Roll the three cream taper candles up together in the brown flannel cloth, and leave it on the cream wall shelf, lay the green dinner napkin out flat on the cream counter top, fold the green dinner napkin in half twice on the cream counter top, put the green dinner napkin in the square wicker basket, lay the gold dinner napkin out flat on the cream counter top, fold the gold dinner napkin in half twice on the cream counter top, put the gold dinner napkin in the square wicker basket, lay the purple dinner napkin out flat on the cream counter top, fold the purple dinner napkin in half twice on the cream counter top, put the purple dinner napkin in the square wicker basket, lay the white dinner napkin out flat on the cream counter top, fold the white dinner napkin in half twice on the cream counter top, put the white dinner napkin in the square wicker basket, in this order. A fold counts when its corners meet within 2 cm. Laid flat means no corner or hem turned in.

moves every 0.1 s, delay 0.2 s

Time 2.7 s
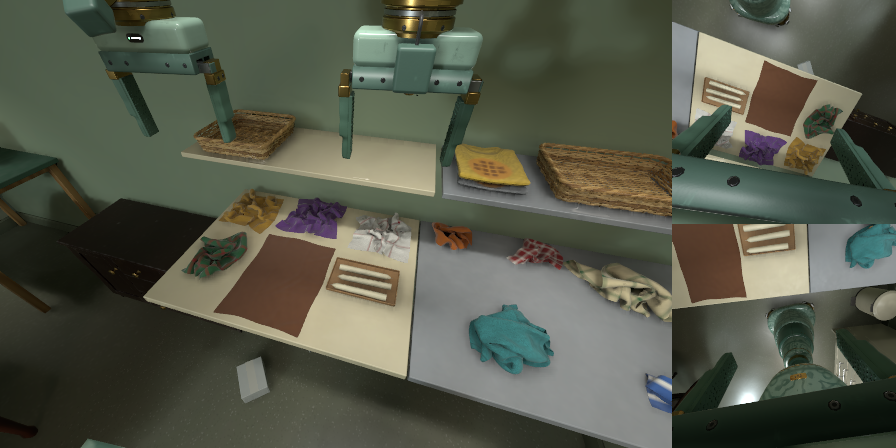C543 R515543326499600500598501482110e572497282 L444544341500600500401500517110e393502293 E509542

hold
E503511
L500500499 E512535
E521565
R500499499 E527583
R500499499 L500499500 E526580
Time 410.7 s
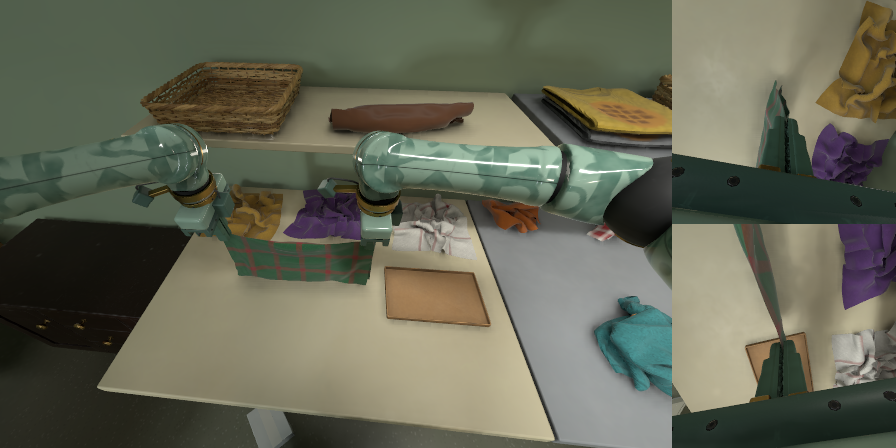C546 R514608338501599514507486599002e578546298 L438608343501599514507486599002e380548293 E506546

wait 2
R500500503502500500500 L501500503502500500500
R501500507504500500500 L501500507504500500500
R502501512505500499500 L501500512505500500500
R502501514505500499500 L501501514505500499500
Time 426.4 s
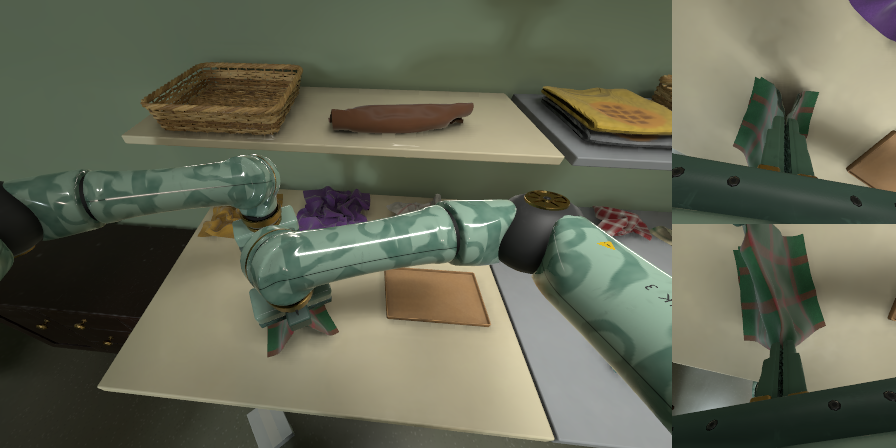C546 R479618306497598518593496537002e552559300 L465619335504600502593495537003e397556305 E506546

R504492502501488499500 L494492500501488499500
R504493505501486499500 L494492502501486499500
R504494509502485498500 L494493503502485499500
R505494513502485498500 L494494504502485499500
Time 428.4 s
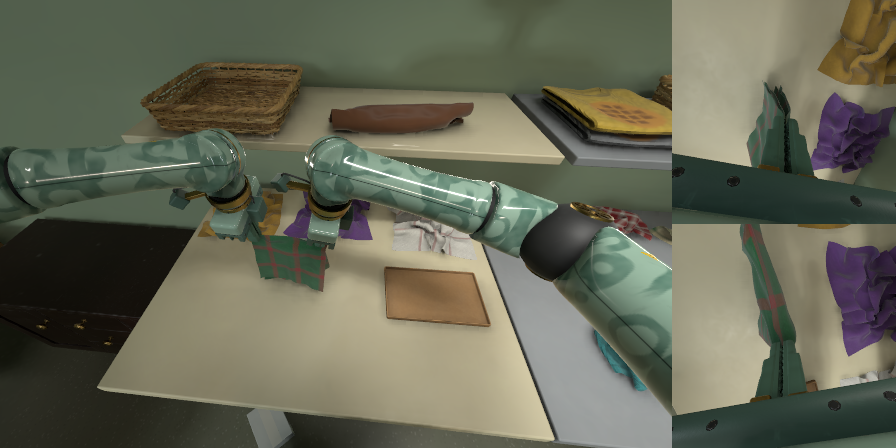C546 R489607340485596522513480597002e563562299 L453608343502598521513479597003e388547300 E506546

R501500500
L500500499
hold
hold
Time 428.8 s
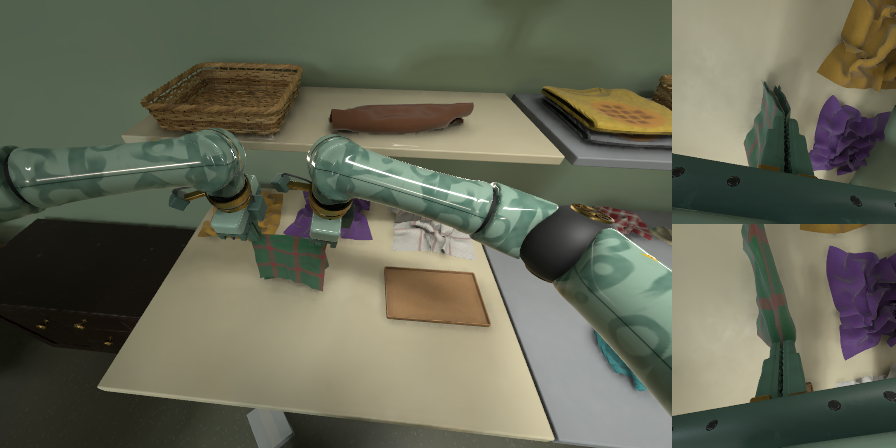C546 R489607341484596522510479597002e563562299 L453608343502598521510479597003e388546300 E506546

hold
hold
hold
hold
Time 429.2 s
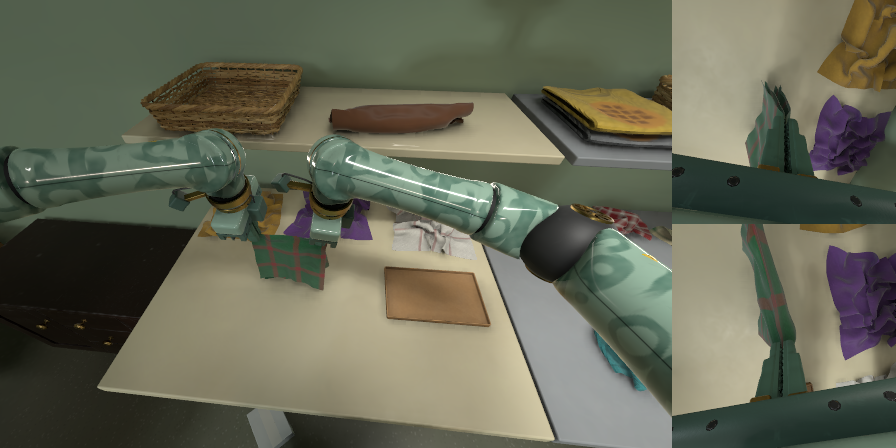C546 R489607341484596522510479597002e563563299 L453608343502598521510479597003e388546300 E506546

hold
hold
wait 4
R501499502502500499500 L500500503502500500500
R501499506503500499500 L501500506503500500500
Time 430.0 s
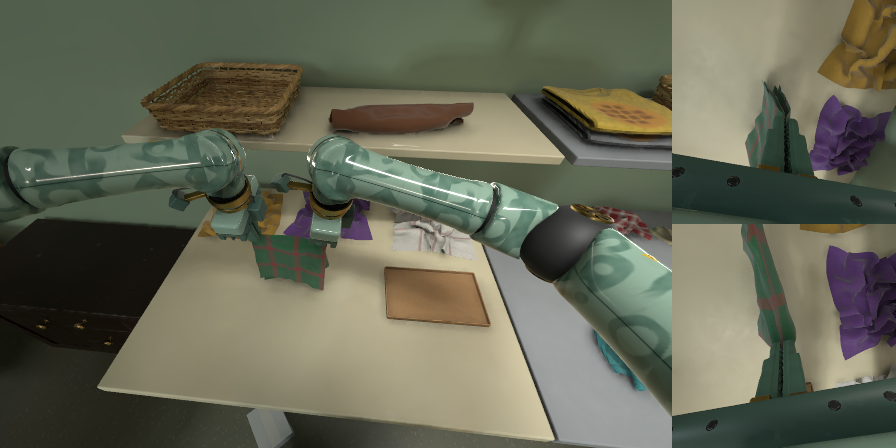C546 R489607341484596522510479597002e563563299 L453608343502598521510479597003e388546300 E506546

R501500511504500499500 L501500510505500500500
R501501514505500500500 L501500514506500500500
R501502515506500500500 L501501515506500499500
R502502514506500499500 L501502515505500499500
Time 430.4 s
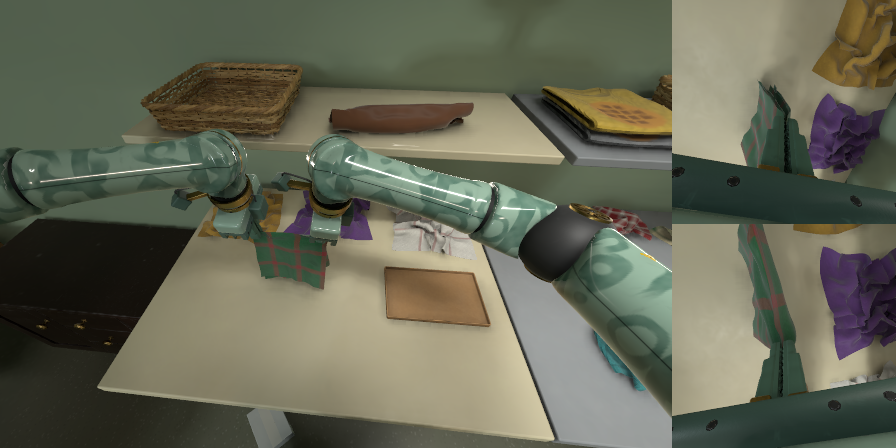C546 R490607343486596525510476597002e562562299 L454608345502597525511475596003e388547300 E506546

R501502511506500499500 L501502512505500499500e502501501
R501503507505500500500 L501503508505499499500
R501506502 L501506502
R500510497 L500510496
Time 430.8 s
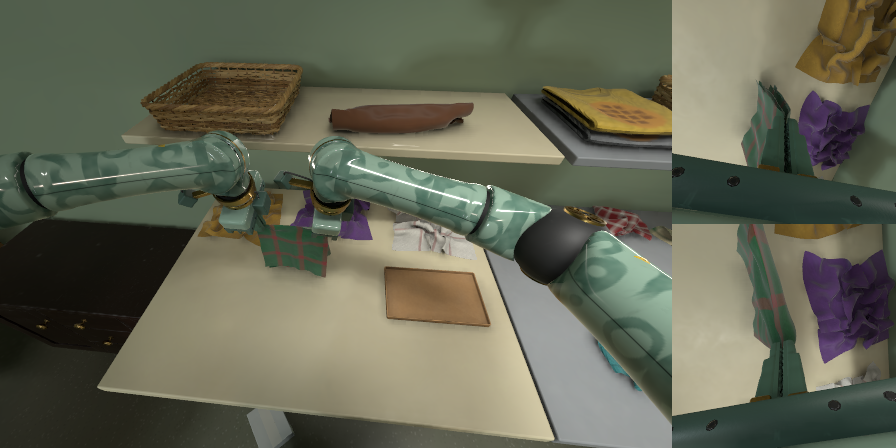C546 R490608349486593533510468594002e562564299 L454609352503595532510468594003e389549301 E506546

R499511495 L499511494
R499511492 L499511493
R500509491 L499509491
R500506490 L499506490
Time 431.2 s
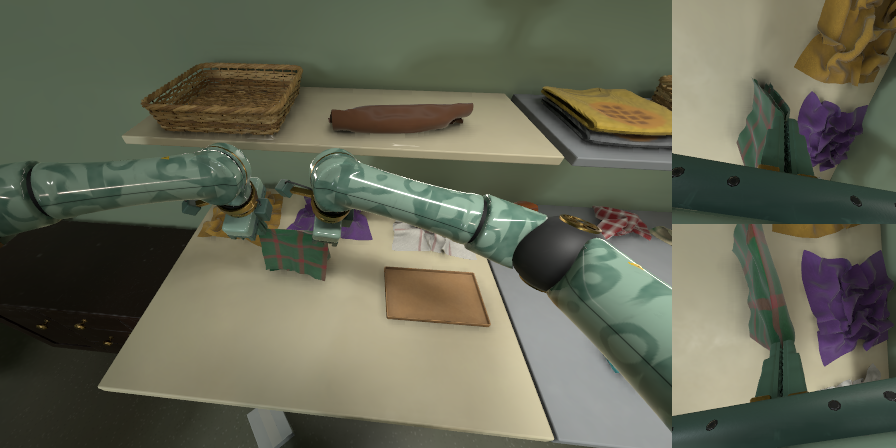C546 R490612349486593535510466593002e562566298 L454613351504594534509466593003e389551300 E506546

R499504488 L499504489
R499503487 L499503487
R499503486 L499502486
R499502486 L498502486
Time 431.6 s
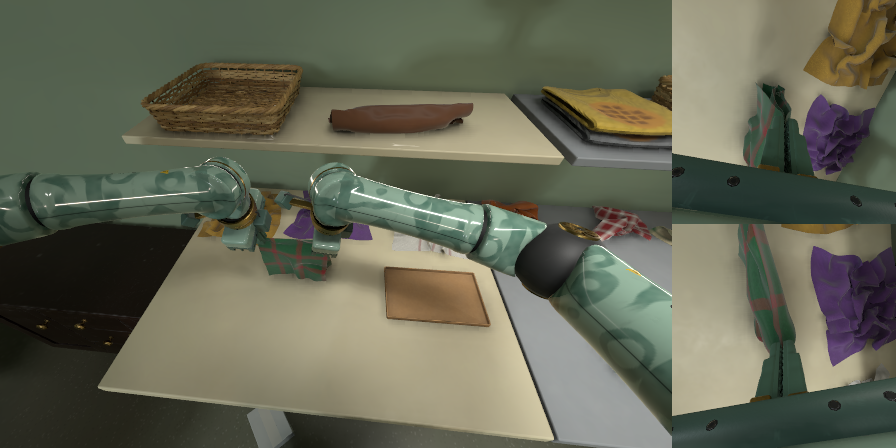C546 R490616345486592535510466593002e563569297 L454617347504594534509466593003e388552299 E506546

R499502486 L498503485
R499503485 L498503485
R499504485 L499504485
R499504485 L499505485
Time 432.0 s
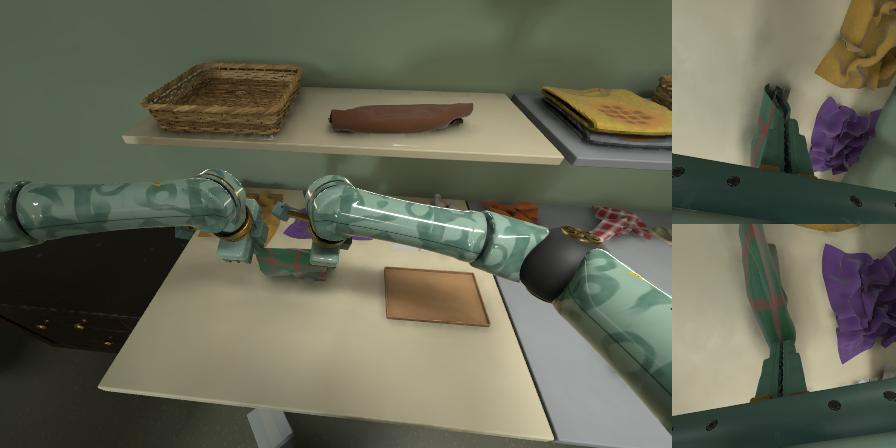C546 R489617339486592536510466593002e565570297 L453618341504594534510466593003e385553297 E506546

R499506486 L499506486
R499508486 L498508487
R499511486501500500500 L498511486501500500500
R499512486502500500500 L499513486
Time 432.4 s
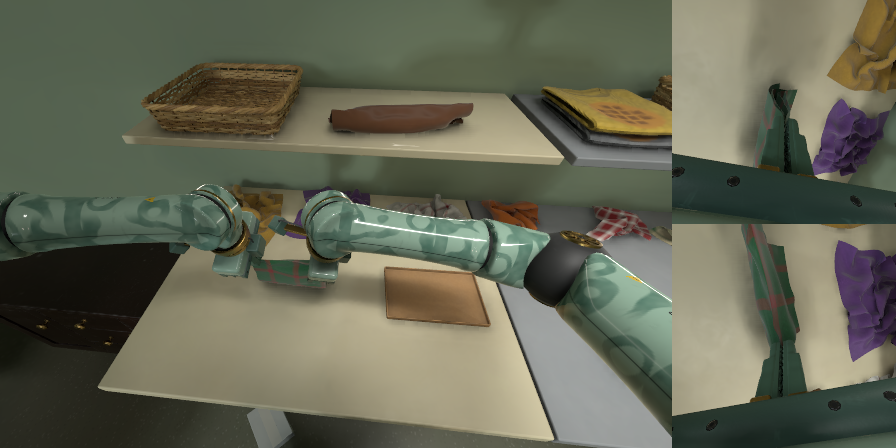C546 R488619333486592535510466593002e566571296 L453620335504594534509466593003e383554295 E506546

R499514486 L499514486501500500500
R500515487501500499500 L499514487502500500500
R499514487 L499514487
R499514486502500500500 L498514487501500500500
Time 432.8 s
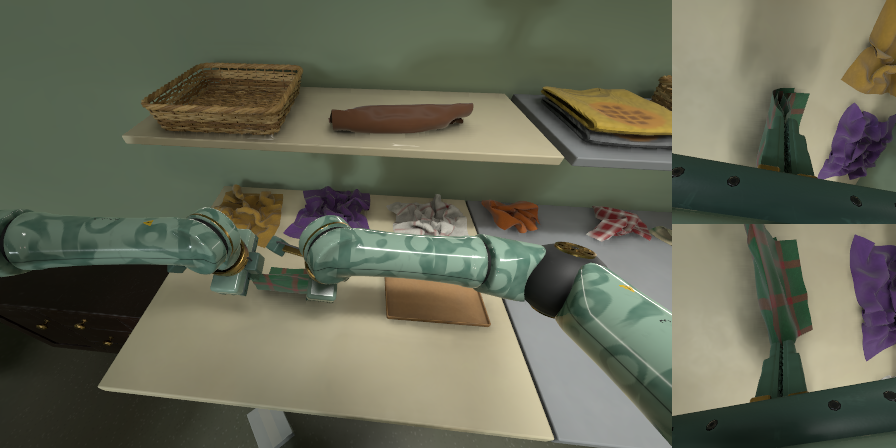C546 R488624327486592537510464593002e566575294 L452626329504593535510465593003e382557293 E506546

R499513487 L499514487501500500500
R499514487502500500500 L499514487502500500500
R499513488 L499514487502500500500
R499513488502500500500 L499513488502500500500
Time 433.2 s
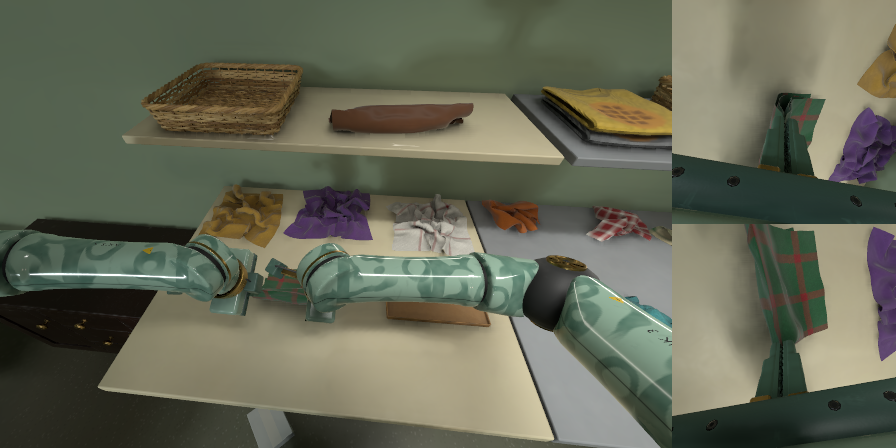C546 R487631322486591539510462592002e566579292 L451632324504593537510462592003e381561291 E506546

R499513488 L499513489502500500500
R499513488502499500500 L499513488502500500500
R499512488502499499500 L498513488502500500500
R500511489502500499500 L498512489
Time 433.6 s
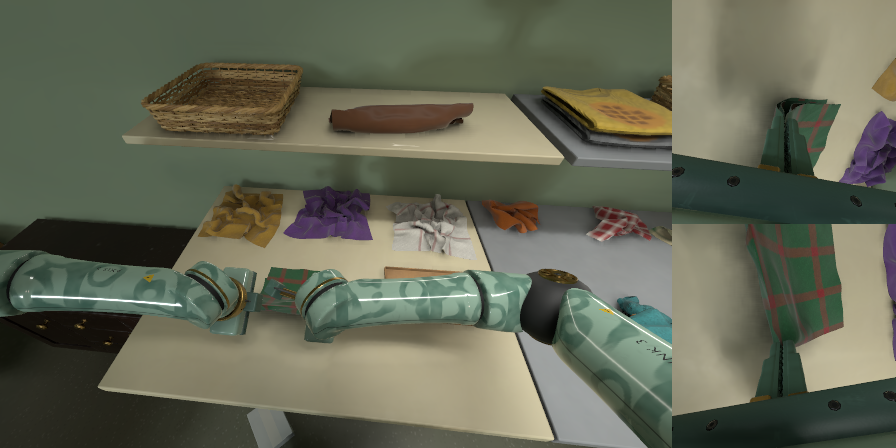C546 R487637317487590541510460591002e566584290 L451638319504592540510460591003e381565289 E506546

R500511488 L499511489502500499500e500506497
R499511488502500500500 L499511488
R499511488502500500500 L499510488502500500500
R499509489502500500500 L499509489
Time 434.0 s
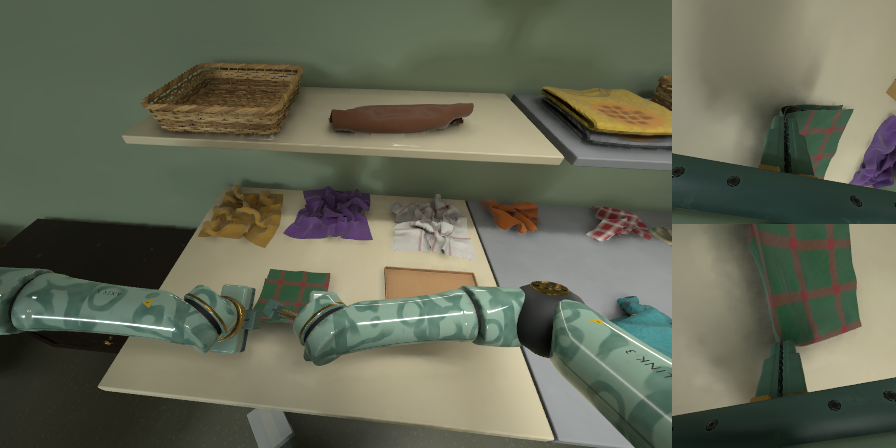C546 R486642312487589543509458590002e565587287 L450643314505590542510457590003e380569287 E506546

R499507491 L499507491502499500500
R500505494501500500500 L499505494
R500502497
hold
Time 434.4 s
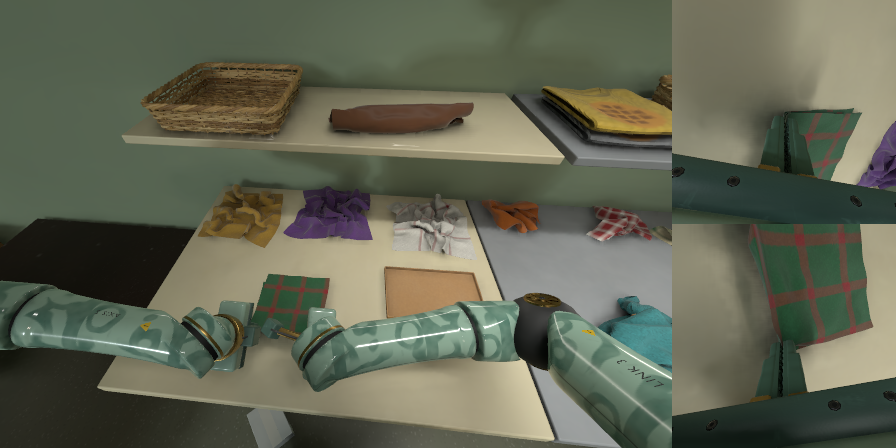C546 R486646307487588546509455589002e564591285 L450647309505589545509455589003e380572285 E506546

L500500500
hold
R501500500500500500513 L500500500500500500512
R501499500 L500499500
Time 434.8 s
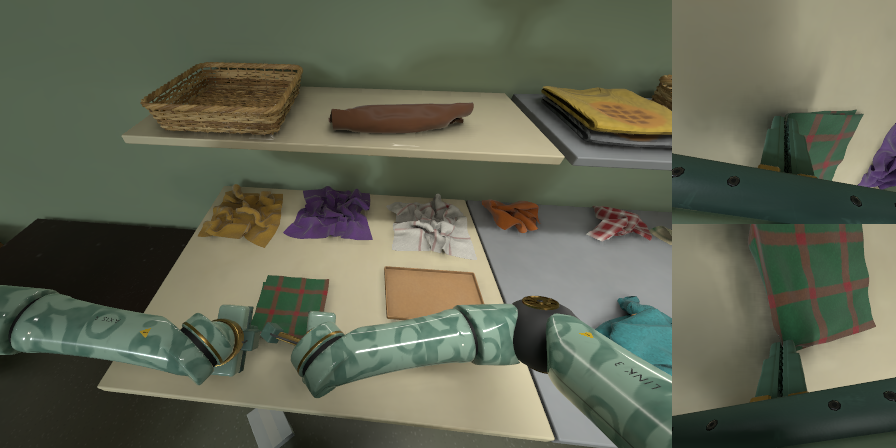C546 R486647306487588546509455589002e564591285 L450648309505589545509455589003e380572285 E506546

R500498500500500500516 L500497499500500500515
R500496499 L500495499
R500494498 L500496498500500500503
R500493498498500500500 L500493498499500500500
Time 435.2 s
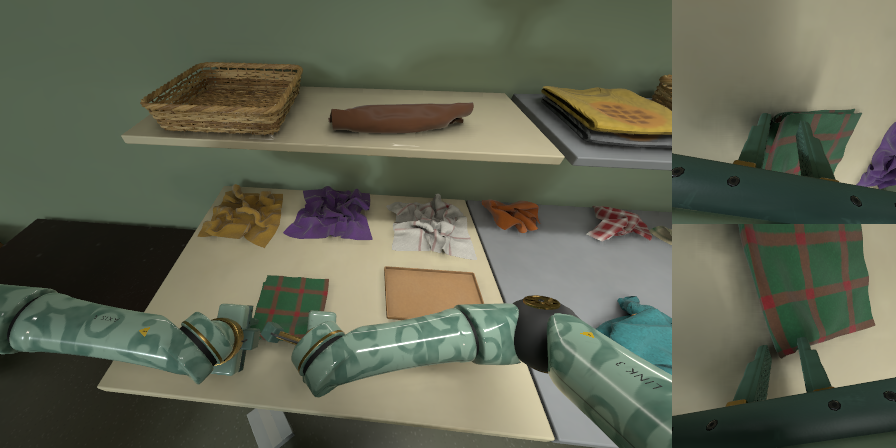C546 R486646306487588546509455589030e564591284 L450647308505589545509455589030e380572285 E506546

R499492498496500500504 L500492498496500501500
R500491498495500500500 L500490498494500501500
R500489497493500501503 L500489497493500500505
R500487497492500501500 L500487496493500500500
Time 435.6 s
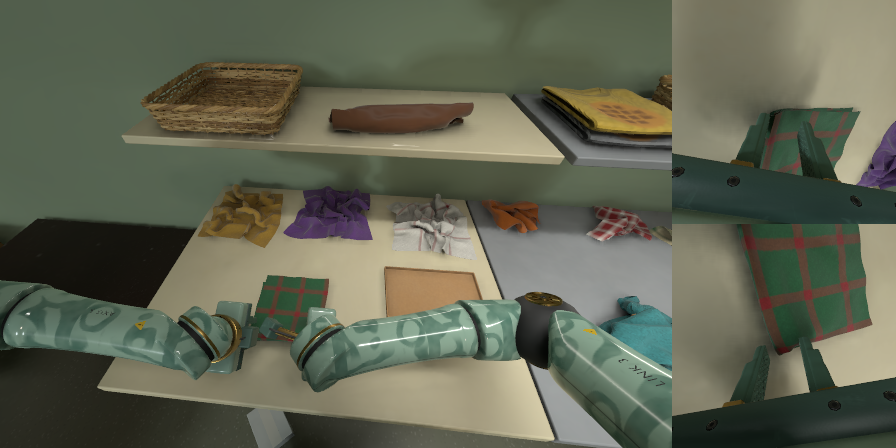C546 R486643306487590543509458590034e564590285 L450644308504591541509458590033e380571285 E506546

R500487496492500500500 L500486496492500501500
R500486496492500500500 L499486497492500501500
R499486497492500501505 L499486497492500501505
R500487497493500501500 L500487497493500501500
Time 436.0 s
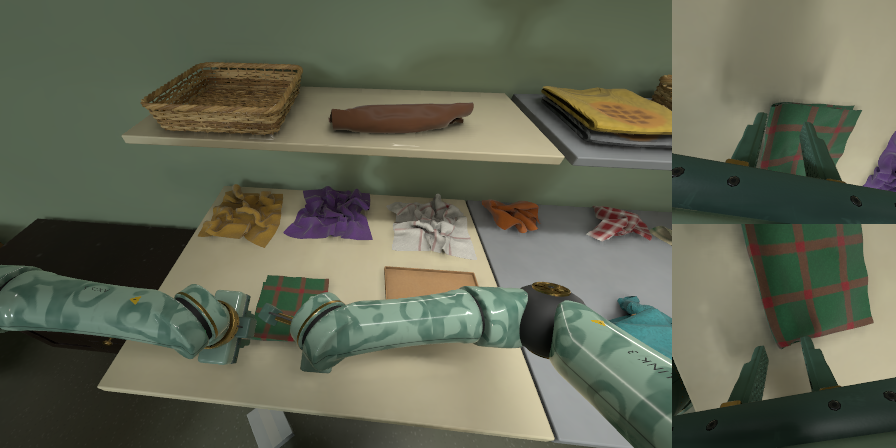C546 R486638304486594532510469595037e565587287 L450639306503595531510469594038e379566287 E506546

R501488498494500500500 L501488498493500501500
R506488500495500500500 L503490501493500501500
R513488504496500500500 L505490504494500501500
R522489507497500500500 L509490507495500500500
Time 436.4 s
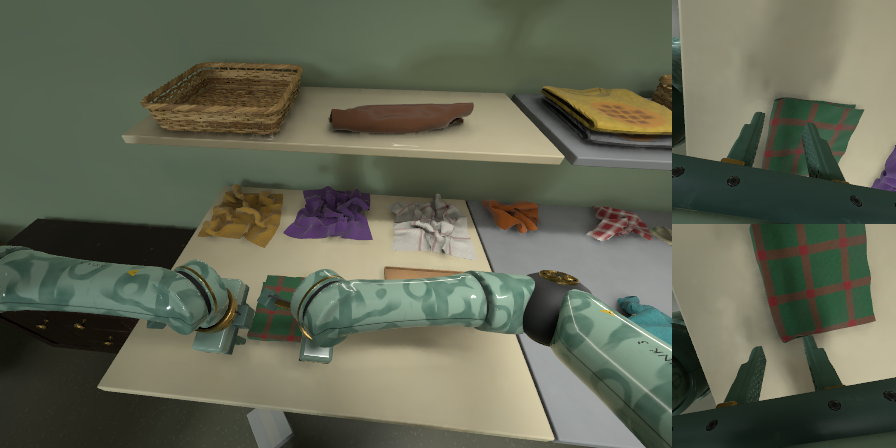C546 R486632303485596523510479597042e566583290 L450633306502598521510479597043e379562289 E506546

R528489510497500500500 L512490510495501500500
R531489511 L513491512495500501500
R530491510498500500500 L513492512495500501500
R525493509498500500500 L511494509496500500500
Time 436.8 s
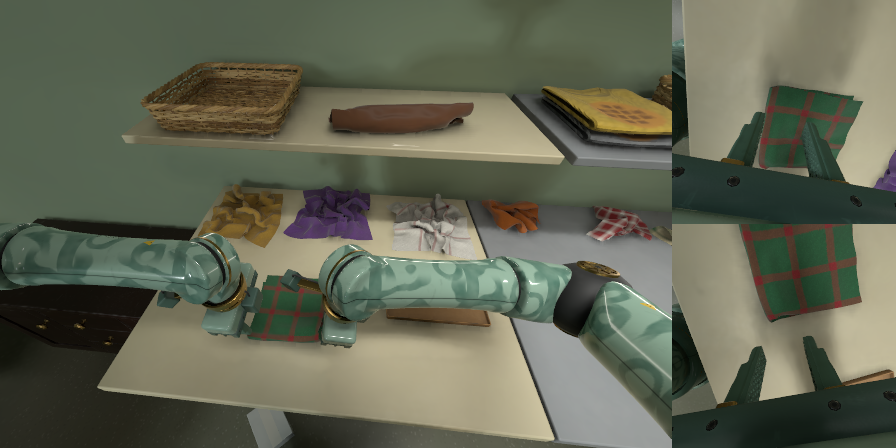C546 R496627307484597518510483598042e574579290 L454629309501599513511487599043e382559293 E506546

R517495506498500500500 L507496506497500500500
R508498502 L503498502
hold
hold
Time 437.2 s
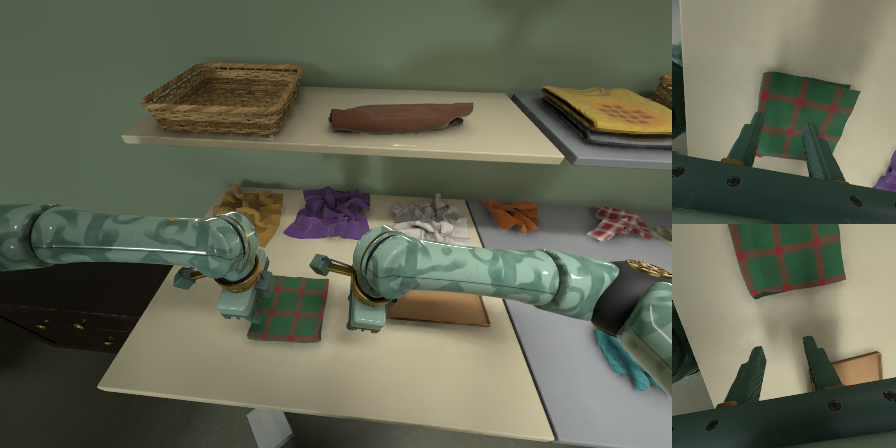C546 R505624310484597516510486598042e584576288 L458627313501600507510493599043e387557298 E506546

hold
L499502500500500500492
L498505500499500500486
R500499500 L496508500
L495511500498500500493
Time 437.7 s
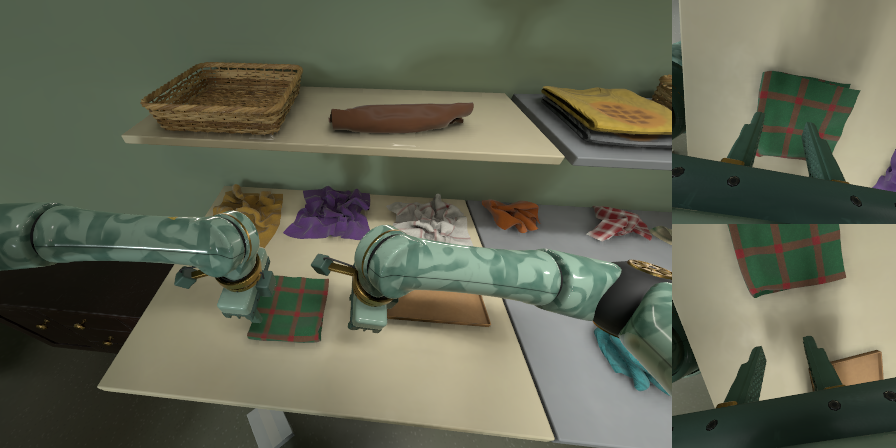C546 R505625310484597516510486598042e585576288 L458627313501600507511493599035e388557298 E506546

L494513500
L494514500498500500492
L493516500
L493516500499500500495
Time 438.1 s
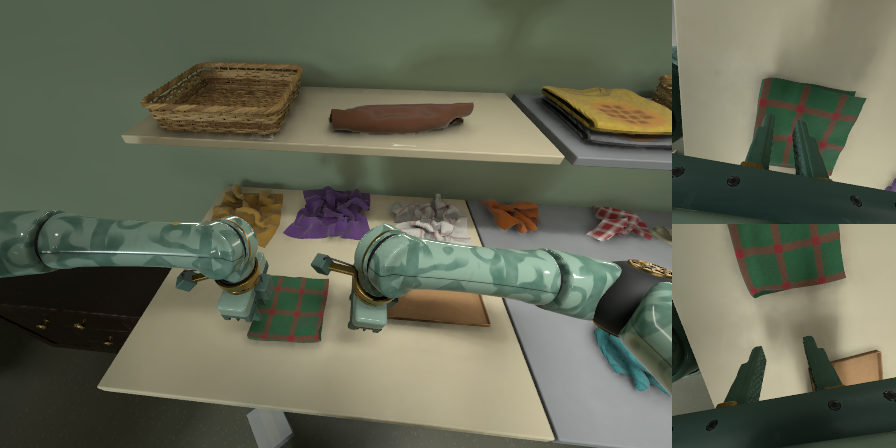C546 R505624310484597516510486598042e585576288 L456632313501600505511495599022e387560297 E506546

L493514500498500501500
L494511500498500500493
L497509499499500500500
L498506500
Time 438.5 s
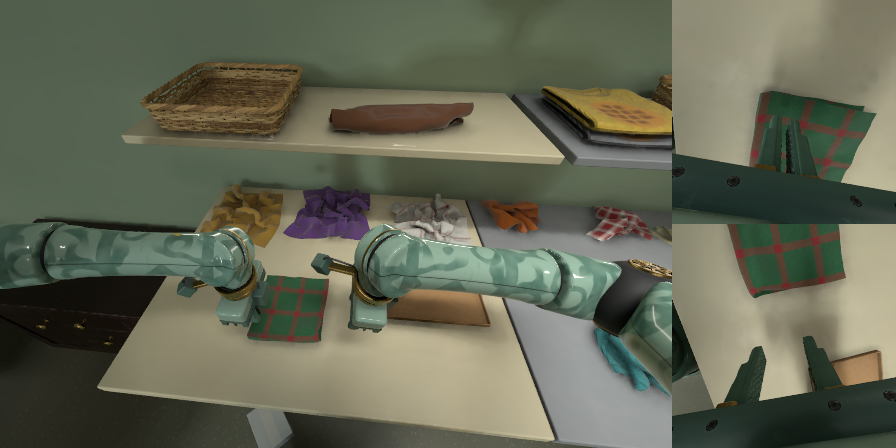C546 R505624310484597516510486598042e585576288 L453639313500600502511498599007e386563295 E506546

L499502500
hold
hold
L500500499499500500500
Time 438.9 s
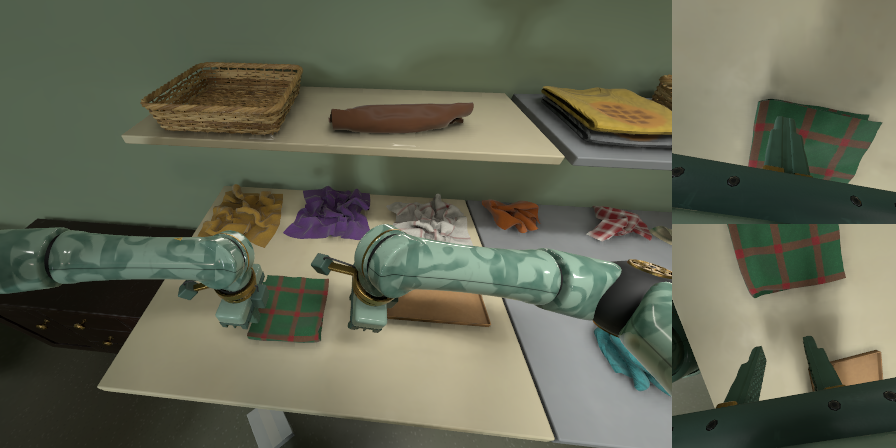C546 R505624310484597516510486598042e585576288 L451642313500600501511499599000e386564295 E506546

hold
L500499500
R500500499500500500503 L501499500500499500510
R502500499500500502500 L502498499501498500507
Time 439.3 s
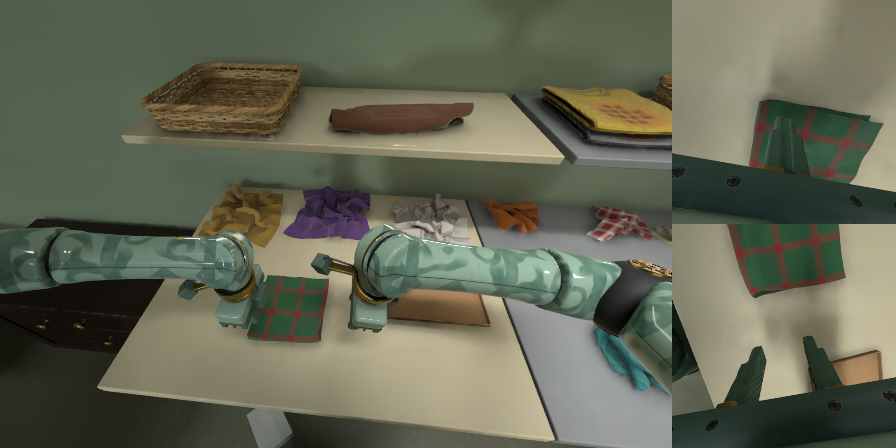C546 R505624310484597516510486598042e585576288 L451642313500600500511500599000e386564295 E506546

R505501499500500504505 L504497499501496500500
R510502498500499506500 L507495498500494500500
R513502496499499507507 L511493497500494500511
R517503495499499507500 L513492496500493500500
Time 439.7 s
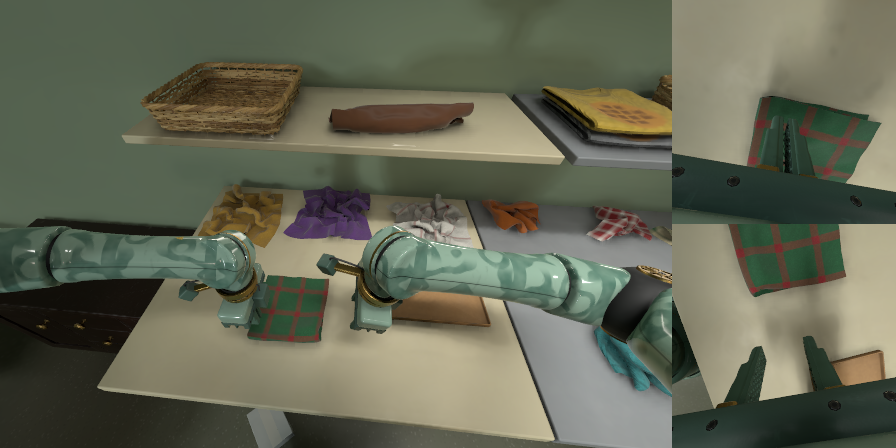C546 R507625309480597516511486598042e587577287 L453641313500600500506500600004e386564295 E506546

R519503496500499507503e527509475 L514492496500492500514e511495510
R521504495500499508500 L514494496500492500500
R522504495499499508500 L515496496500492500505
R521504495499499508500 L516498495499490500500
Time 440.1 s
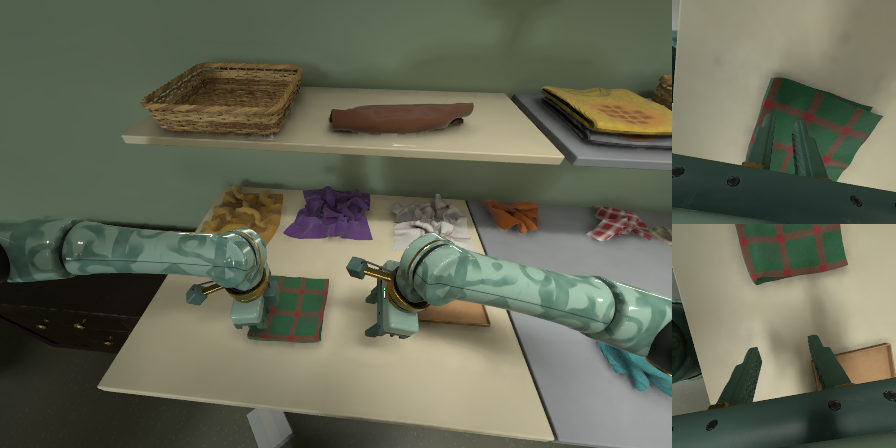C546 R514626308470594515510488599052e597580278 L458638312500600501495499600020e390563298 E506546

R519503495500499508505 L517499495499488500505
R518503496500500508500 L519500495500486500500
R515503496499500507503 L521500494500484500505
R511502497499499506500 L522499494500484499500
